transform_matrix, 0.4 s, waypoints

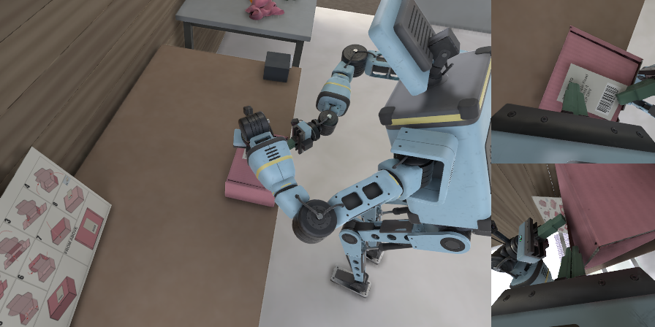R 467 277 877, 43 88 -18, -8 -16 -98, 0. L 549 328 882, 20 -36 -91, -88 -48 0, 0. Base. Camera 192 1047 1762, 29 -57 -77, -85 -52 6
right matrix: 0.898 -0.084 0.433 0.467 -0.441 -0.161 0.883 0.277 -0.004 -0.983 -0.181 0.877; gripper: 0.000
left matrix: 0.434 -0.879 0.196 0.549 -0.803 -0.476 -0.359 0.328 0.409 -0.002 -0.913 0.882; gripper: 0.000
base: 0.000 0.000 0.000

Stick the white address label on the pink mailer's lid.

right matrix: 0.898 -0.084 0.432 0.467 -0.440 -0.161 0.883 0.277 -0.004 -0.983 -0.181 0.877; gripper: 0.013
left matrix: 0.434 -0.879 0.199 0.549 -0.801 -0.477 -0.361 0.326 0.412 -0.003 -0.911 0.870
